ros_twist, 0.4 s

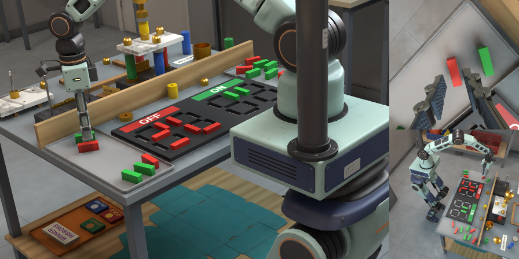R 591 190 65, -1 -1 -100, 86 -51 0, 30. Base. Camera -713 952 750, 68 -59 -43, -68 -73 -8

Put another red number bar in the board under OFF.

twist: {linear: {x: 0.001, y: 0.001, z: -0.006}, angular: {x: 0.00, y: 0.00, z: 0.00}}
gripper: {position: 0.030}
cmd_vel: {linear: {x: 0.000, y: 0.000}, angular: {z: 0.000}}
